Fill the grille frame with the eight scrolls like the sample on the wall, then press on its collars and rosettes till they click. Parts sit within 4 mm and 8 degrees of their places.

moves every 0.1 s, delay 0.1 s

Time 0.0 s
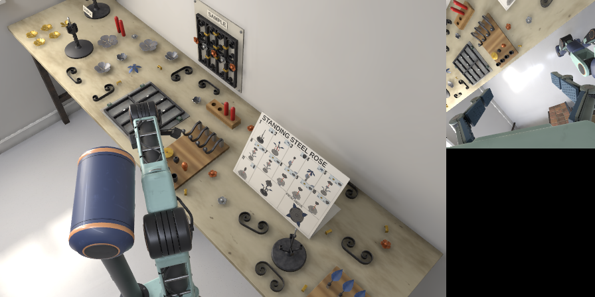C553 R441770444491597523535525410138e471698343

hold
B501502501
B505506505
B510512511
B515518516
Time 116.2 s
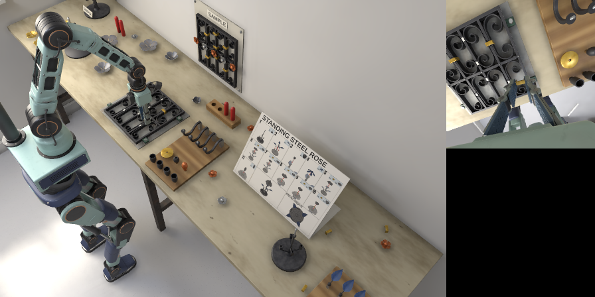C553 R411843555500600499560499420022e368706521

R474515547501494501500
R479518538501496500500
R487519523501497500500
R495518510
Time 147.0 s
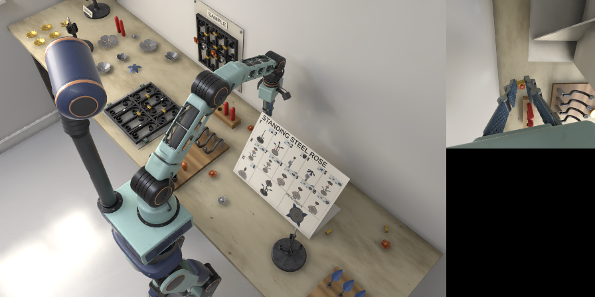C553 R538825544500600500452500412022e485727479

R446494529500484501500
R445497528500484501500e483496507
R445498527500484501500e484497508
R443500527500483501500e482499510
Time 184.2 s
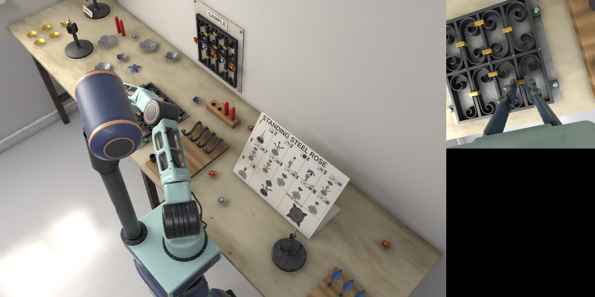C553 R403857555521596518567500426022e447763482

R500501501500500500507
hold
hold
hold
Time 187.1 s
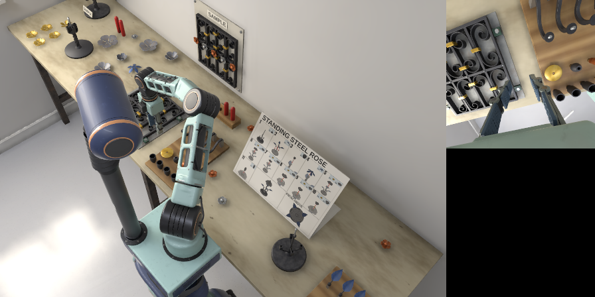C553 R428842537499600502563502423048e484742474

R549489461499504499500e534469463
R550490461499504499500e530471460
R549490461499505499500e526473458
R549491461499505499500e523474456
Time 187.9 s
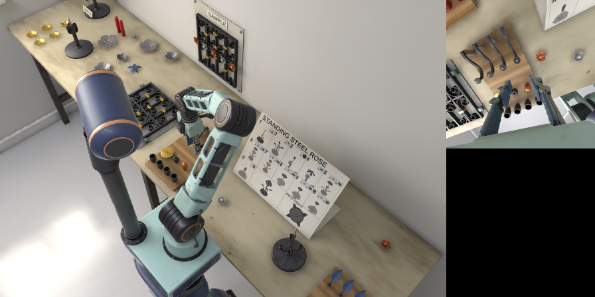C553 R471834503501600503552502415048e508717436

R549494462499506499500e502485453
R550493462499506499500e499486452
R550493461500506499500e496488453
R551493461500506498500e494491454
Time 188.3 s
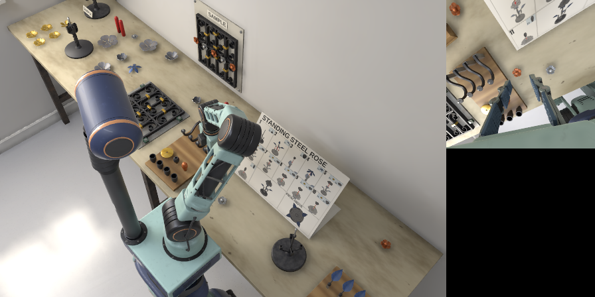C553 R492831486503600504545502411048e509709414

R550493462499506498500e494494458
R551493460499506498500e494496460
R551493461500506499500e495498462
R551493460500506499500e496501464
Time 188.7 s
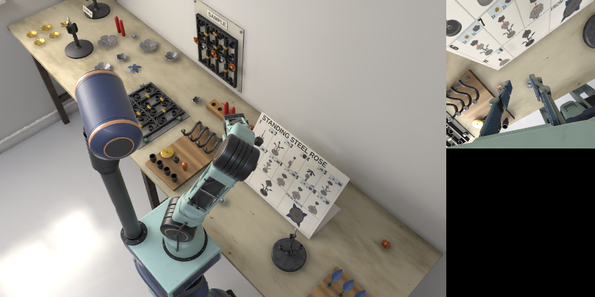C553 R517827466505600504536501407048e506706390

R550493461499506498500e497504467
R550493462499506498500e498505470
R550493462500507498500e499506472
R551494462499506498500e501507475
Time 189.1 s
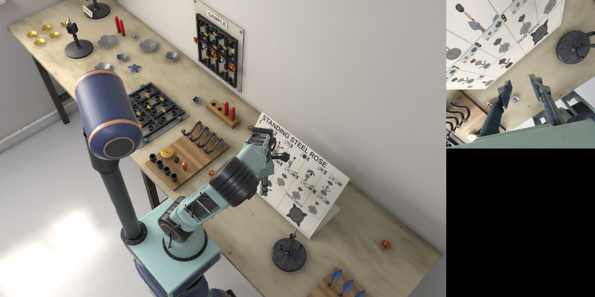C553 R536825451506600503529501404048e506708379

R552495462499506498500e504509479
R551496464499506498500e507510482
R552497466500506498500e510511485
R554499468500506498500e515514488
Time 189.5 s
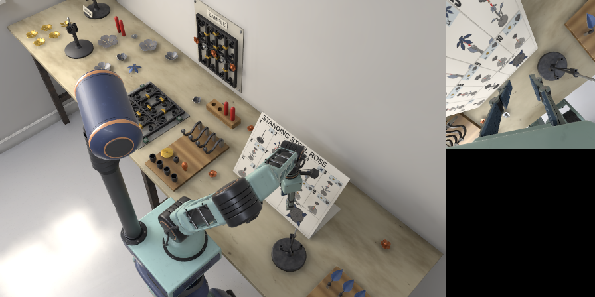C553 R560822433509600503519501402048e509714366

R556501470499507498500e520517490
R558504473499507498500e524520494
R558507476499506498500e527522497
R558510480499505498500e531525500
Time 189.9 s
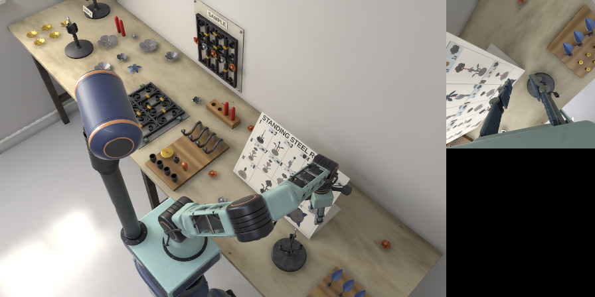C553 R582822421510599502510501401048e516720363

R561513484500505498500e534529504
R561516489500505498500e535532509
R561519492499505498500e537536514
R560521497499504498500e536538519
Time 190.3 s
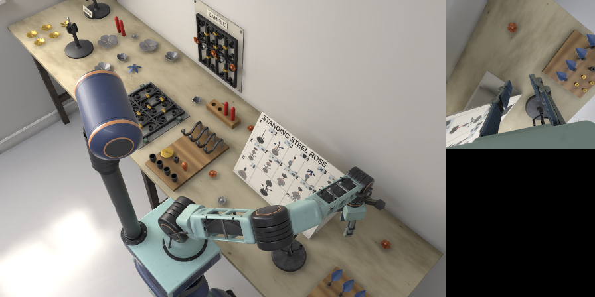C553 R610829412511599501502501400048e535738365

R559524501500504498500e535541524
R559527505500504497500e535546531
R557530507499503497500e533551538
R550533508499502498500
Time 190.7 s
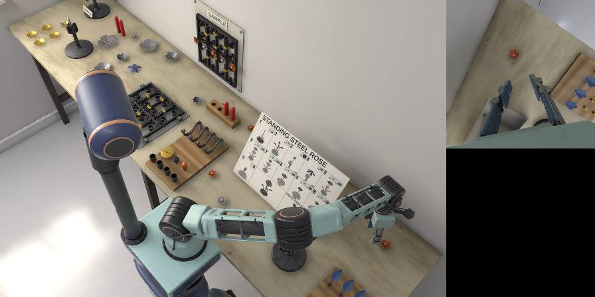C553 R635839412512599500496501400048e550758378

R539535508500502498500
R524530507
R511522504
R504511503499500498500
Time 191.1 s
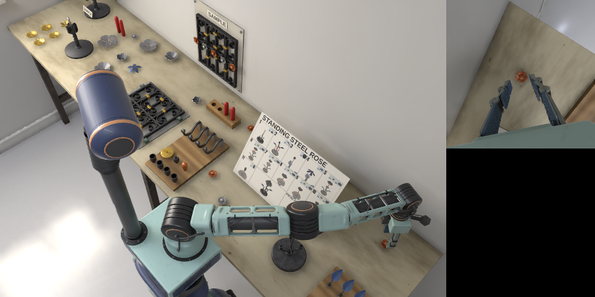C553 R649851414512599500494501400048e556773390

R501504502
hold
hold
hold
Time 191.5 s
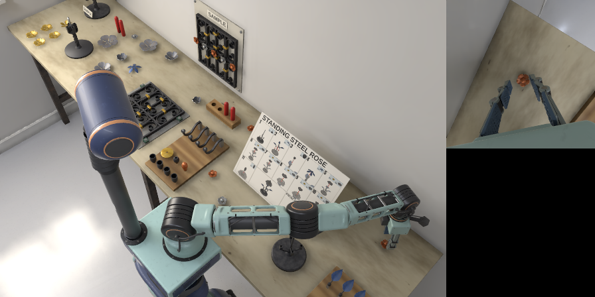C553 R650854414514599499494500400048e556775391

R499502499
R497504497
R497508497
R499510499
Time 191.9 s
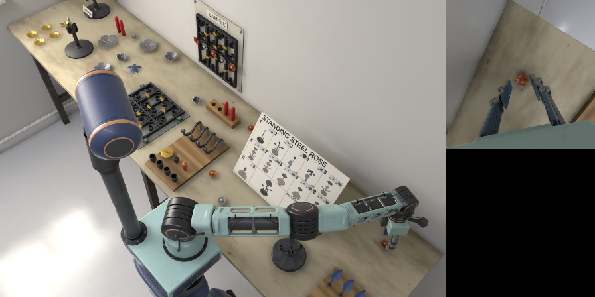C553 R649856413514599499494500400048e556774389

R500512501
R500511501
R500508500
R500504500
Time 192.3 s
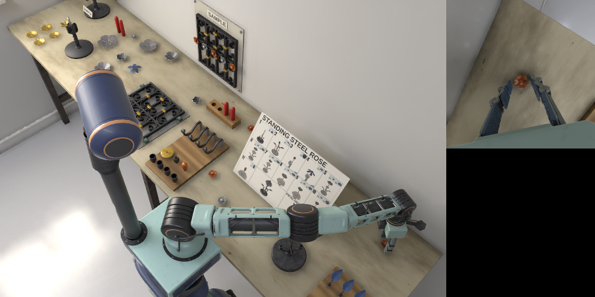C553 R649861414514599499494500400048e556776389

R500502501
hold
R500500500500501500460
R500500500500501500460
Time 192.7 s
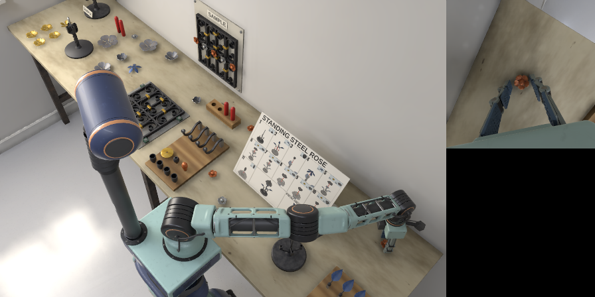C553 R649861414514599499494500400048e556777389

R500500500500500500460
R500500500500500500460
R500500500500500500490
R500500500500500500490
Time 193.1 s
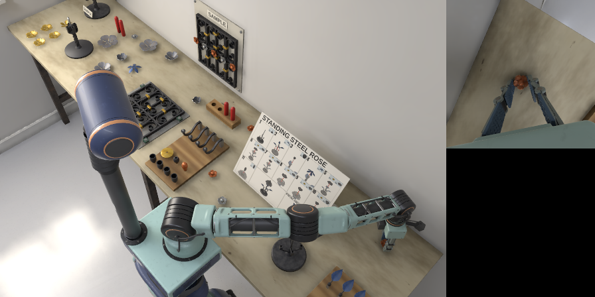C553 R649861414514599499493500400035e556777389

R500500500500500500490
hold
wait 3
R498490500
R494480500
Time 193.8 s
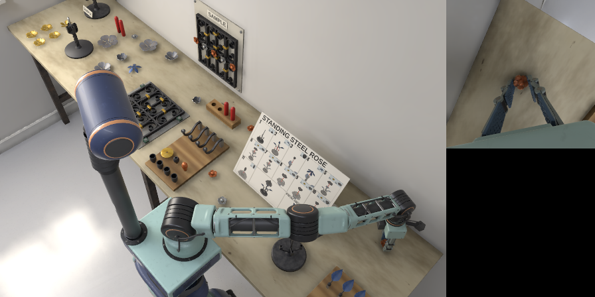C553 R649860414514599499493500400034e556775389

R481472498e491468475
R465471497
R453471496501499500500
R446474497501498501500
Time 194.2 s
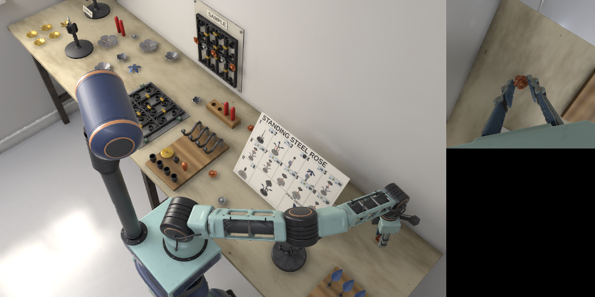C553 R638849413515599498493499400034e552763379

R442477497e469454470
R441478496500499502500e467458475
R442478496500498502500e465460480
R443479498e464462485
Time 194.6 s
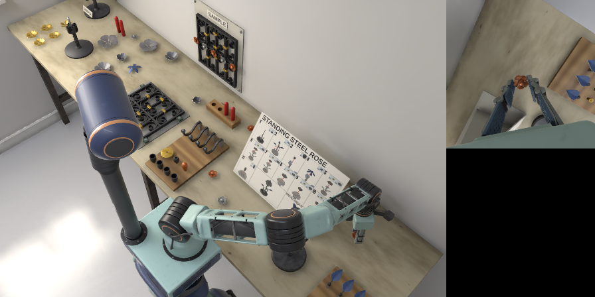C553 R614839411515599499496500400034e538741366

R443480503500498502500e464465491
R443481508e463467496
R444482516500498501500e465469503
R447484524e470472509
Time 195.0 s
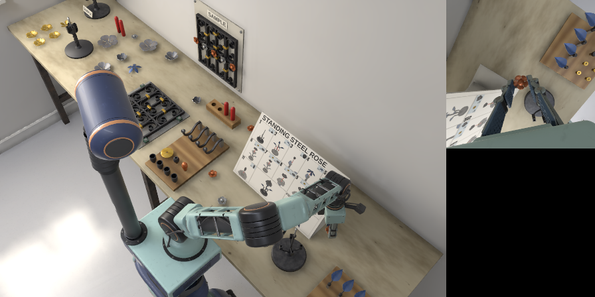C553 R586830415515599499499499400034e517722362

R449486531500498502500e475475514
R452489535e479479517
R452491536501499501500e481482519
R452493537501499501500e481483520
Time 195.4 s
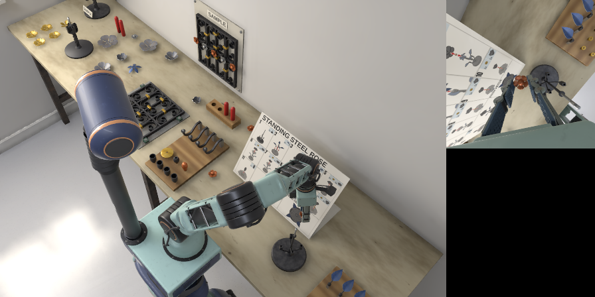C553 R565825429515599499501499400034e507711370

R451493537501499501500e481484521
R453493535e482486520
R460494528e485490516
R471497520500499501500
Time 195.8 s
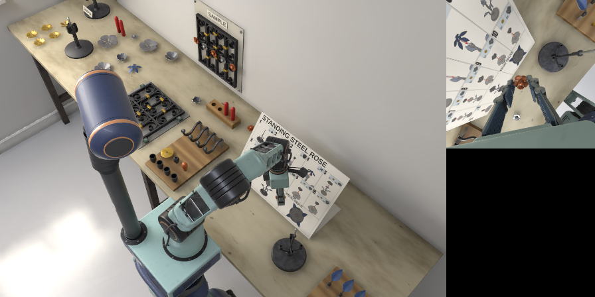C553 R547823442515599500502499400034e500706378

R485498511
hold
hold
hold
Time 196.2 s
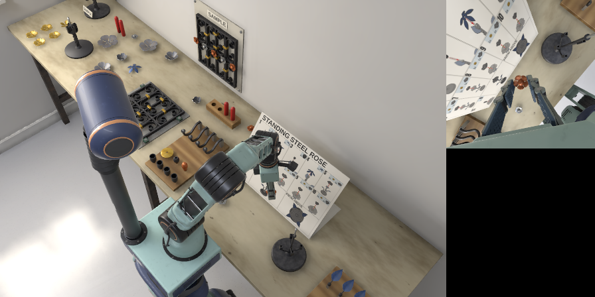C553 R541822445514599500502499400034e497704381

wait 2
B500501500
B499504500
B497508500
B495512500
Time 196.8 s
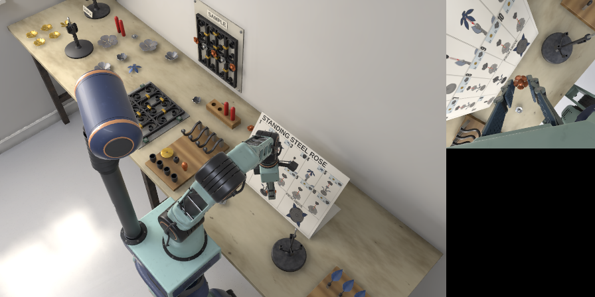C553 R541822446514599500502500400034e496704382

B494515500
B493519500
B492523501
B491527501
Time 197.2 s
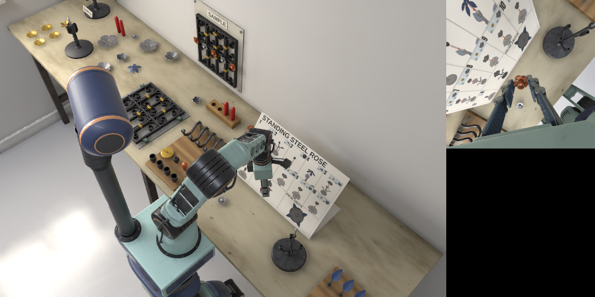C553 R535822449514599500502500400034e491704384

B489529500
B488532500
B487534500
B487535501
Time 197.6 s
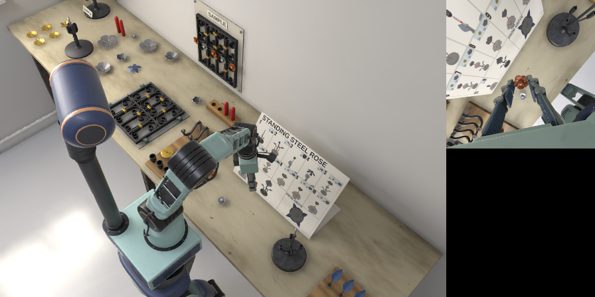C553 R521822456514599500503500400034e475704392

B487537501
B487537500
B486538500
B486539501
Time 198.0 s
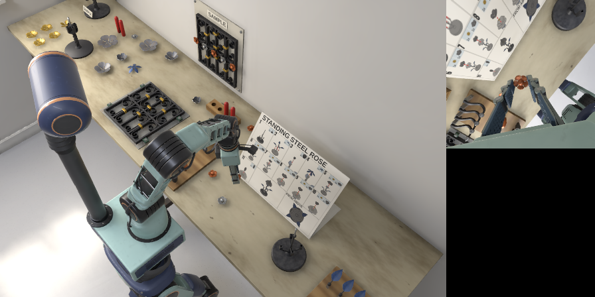C553 R506822464514599500503499400034e460704400

B486538501
B486536500
R500500500 B487535500
B488533500
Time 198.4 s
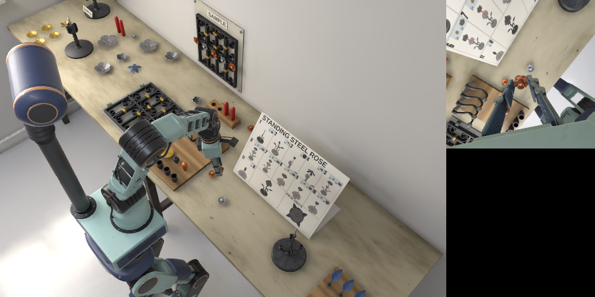C553 R490822472514599500503499400034e445704408

B489531501
B489529501
B491526500
B492522500
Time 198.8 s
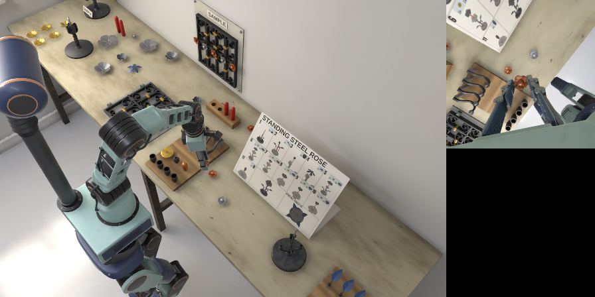C553 R478822479514599500503499400034e433704414

B493519500
B494515500
B496511500
B498507500
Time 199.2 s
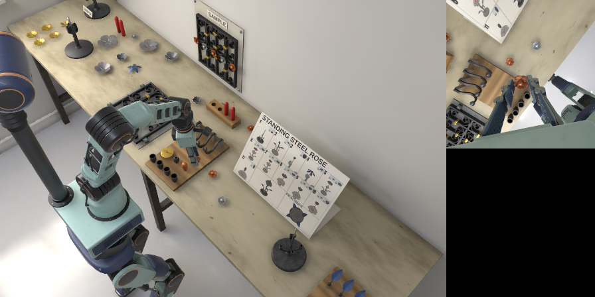C553 R471822482514599500503499400034e427704417

hold
hold
hold
R494502509
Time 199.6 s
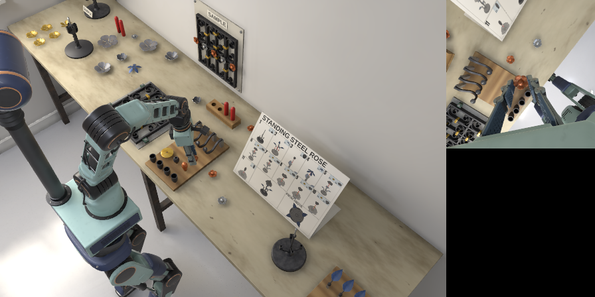C553 R469822483514599500503499400034e426704418

R487505521500499500500
R479508536e511500527
R474510546500498500500e518504533
R470513551e522508538
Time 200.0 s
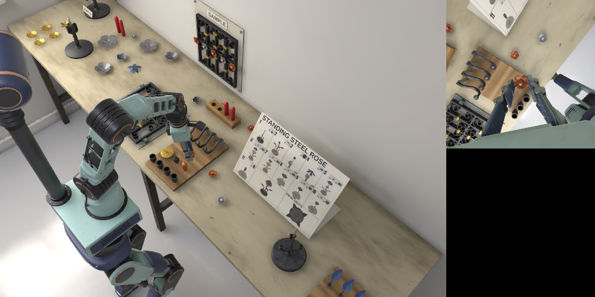C553 R464824491514599500504499400034e428704425

R469514553501498500500e524511540
R468514553501498500500e524514543
R467515554501498500500e522518547
R467517554501497500500
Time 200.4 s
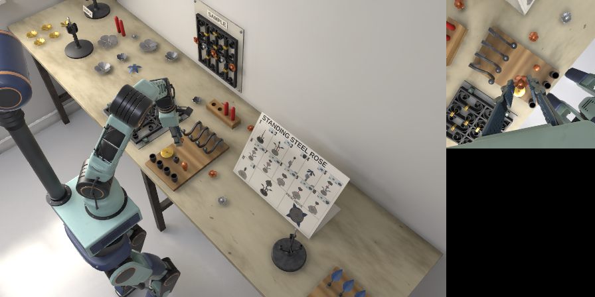C553 R450831517514599500506499400034e441711448

R467518553
R468520553501498501500e509526553
R469522551501498500500e506528551
R472525546501498500500e501529548
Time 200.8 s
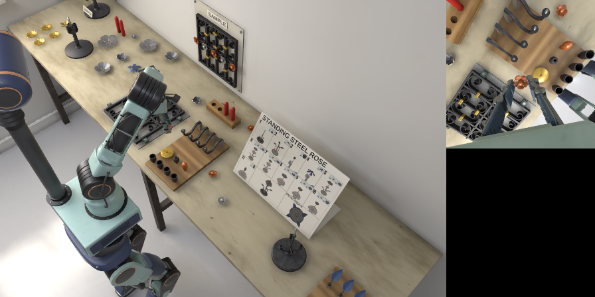C553 R438838537514599500509499400034e445719466

R476527540e497527542
R484525526e498522529
R492521513502499500500
R498511503
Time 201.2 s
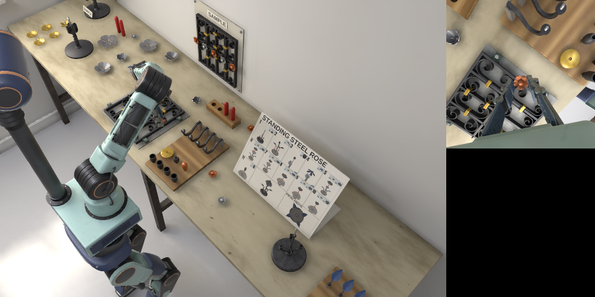C553 R428850554514599500510498401034e444731485

R500503500
hold
hold
hold
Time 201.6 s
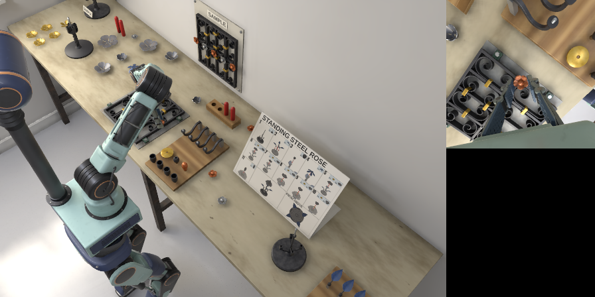C553 R428852554514599502511500401034e445733486

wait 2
R499501501
R498502502
R498502501
R499502501
R500503500
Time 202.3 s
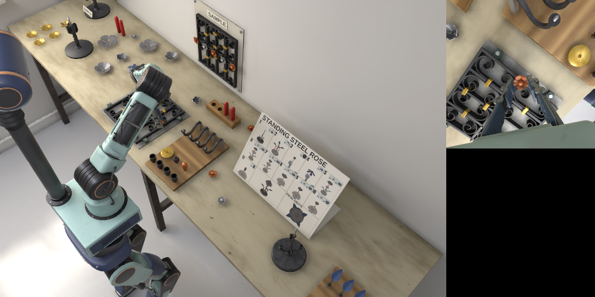C553 R427853555514599502511500401034e444733487

R500504500
R499505500
R499505500
hold
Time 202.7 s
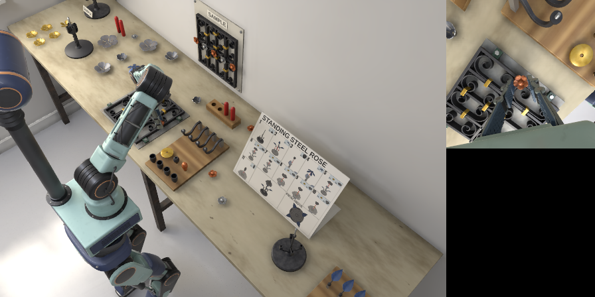C553 R427855555514599502511500401034e444734488

hold
hold
R501500500500500500510
hold
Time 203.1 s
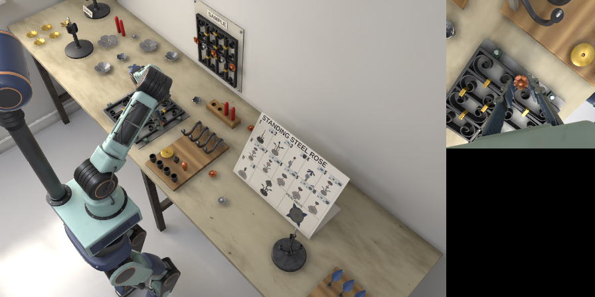C553 R427856555514599502511500401034e444734488

hold
hold
R500496500499500505500
R501488500498500512500
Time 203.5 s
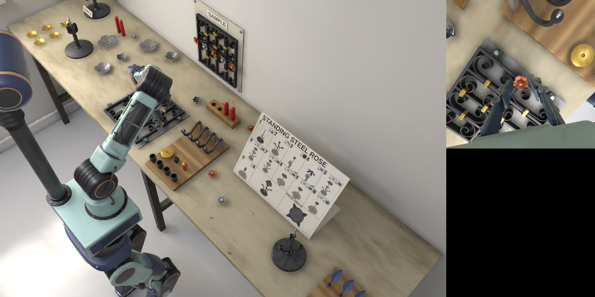C553 R427855555513599501511500401045e444734488

R503486500498500513460
R502492500499500507460
R499499500500500502460
R499501500500500500469
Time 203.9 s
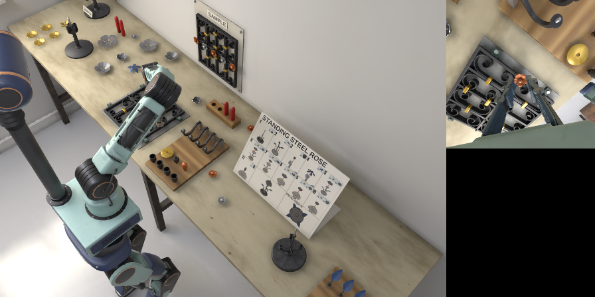C553 R427851555500600500511500401018e451736483

hold
hold
R500501500
R500503500
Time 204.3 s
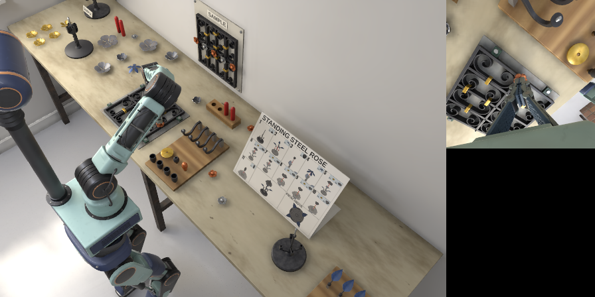C553 R427852555500600499511500401000e451737484

R500506500
R500509500
R500510500
R500514500e505509504
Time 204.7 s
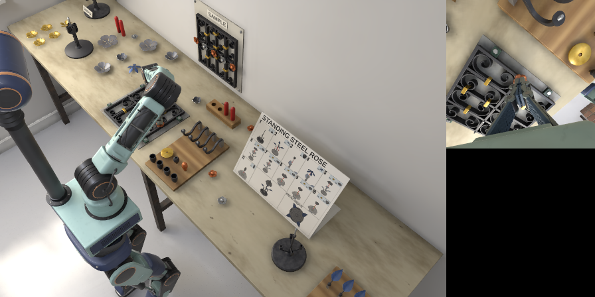C553 R427853555500600500511500401000e451737484

R500516500
R500516499
hold
hold
R501497499500500501510
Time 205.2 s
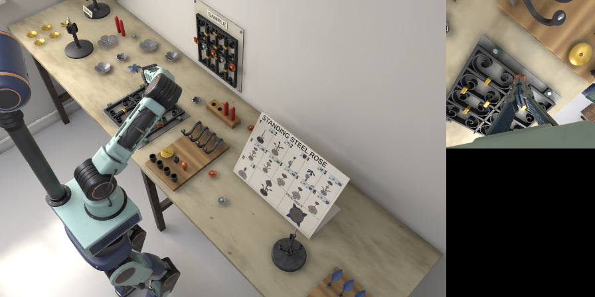C553 R427853555500600500511500401000e452738484

R504479495500500500540
R513464482500501500540
R523462468500502501533e507474457
R532472458500502502500e512478449
